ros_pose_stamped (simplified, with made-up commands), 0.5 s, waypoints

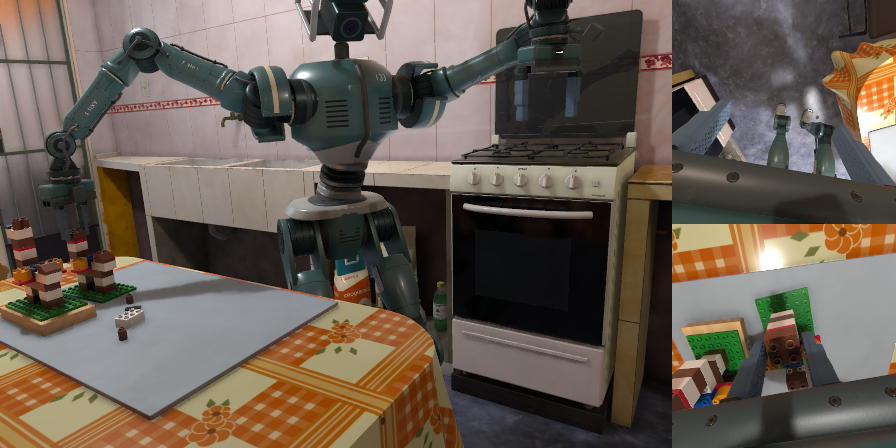R -45 -688 155, 0 -1 -100, -63 78 -1, 38. L 515 213 373, 0 0 -100, 0 -100 0, 110. Base. Camera 1267 -522 411, -91 35 -23, 37 93 -6
right_pose: {position: {x: -0.0449, y: -0.6882, z: 0.1546}, orientation: {x: 0.335, y: -0.942, z: 0.006, w: 0.001}}
right_gripper: {position: 0.0382}
left_pose: {position: {x: 0.5149, y: 0.2128, z: 0.3734}, orientation: {x: 1.000, y: 0.000, z: 0.000, w: 0.000}}
left_gripper: {position: 0.1100}
base: {forward: 0.0000, left: 0.0000, turn_left: 0.000}

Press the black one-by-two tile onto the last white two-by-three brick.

right_pose: {position: {x: -0.0365, y: -0.6841, z: 0.1782}, orientation: {x: 0.322, y: -0.947, z: 0.006, w: 0.000}}
right_gripper: {position: 0.0492}
left_pose: {position: {x: 0.5149, y: 0.2129, z: 0.3735}, orientation: {x: 1.000, y: 0.000, z: 0.000, w: 0.000}}
base: {forward: 0.0000, left: 0.0001, turn_left: 0.000}
